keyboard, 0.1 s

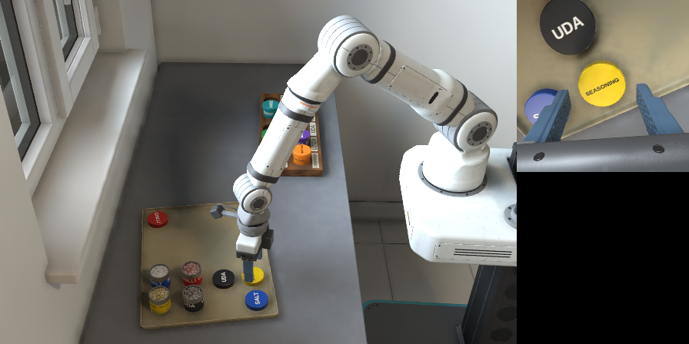R -9 1149 1112, 0 100 0, 27 0 96, 66. Base. Camera 1196, 0 62 79, 100 0 0

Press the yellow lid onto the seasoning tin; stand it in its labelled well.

> f1
